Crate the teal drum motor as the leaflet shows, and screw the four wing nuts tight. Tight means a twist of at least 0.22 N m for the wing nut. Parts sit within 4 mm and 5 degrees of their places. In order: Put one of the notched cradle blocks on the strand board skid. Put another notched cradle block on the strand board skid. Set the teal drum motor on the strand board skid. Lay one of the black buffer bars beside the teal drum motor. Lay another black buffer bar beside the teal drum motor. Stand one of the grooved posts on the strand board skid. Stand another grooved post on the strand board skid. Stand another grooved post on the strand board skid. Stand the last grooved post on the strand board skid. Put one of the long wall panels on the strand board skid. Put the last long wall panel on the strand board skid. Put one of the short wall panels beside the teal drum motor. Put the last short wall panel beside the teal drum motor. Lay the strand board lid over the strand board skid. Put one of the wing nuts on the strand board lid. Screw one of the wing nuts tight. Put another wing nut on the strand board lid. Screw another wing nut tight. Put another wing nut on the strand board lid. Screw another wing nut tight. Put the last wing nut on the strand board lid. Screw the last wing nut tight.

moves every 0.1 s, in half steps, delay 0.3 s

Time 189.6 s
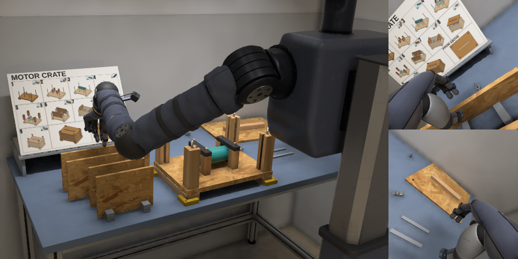C521 R617640684500600500453500588062t515508624i524585625m506585625r490540566l479539559e680595602 L432650596500600500549500413030t515476624i524431626m506431625r490460566l478461560e471609501

L500520500
hold
hold
Lt501491500i498504500m498505500
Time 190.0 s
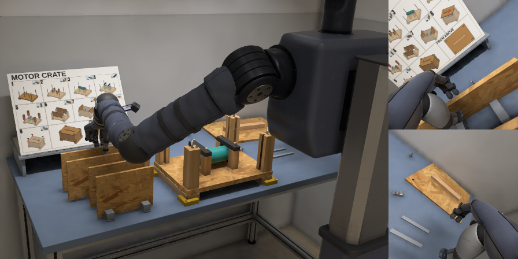C521 R617640685500600500452500588062t515508624i524585625m506585625r490540566l479539559e680595602 L432658596500600500549500413030t515476624i524431626m506431625r490460566l478461560e473611501

Lt500492501m498504501
Lt500492501i499504501m498504501
Lt501490499i500504500m499504500
Lt501493499i500504500m500504500
Lt501495499i500504500m500505500
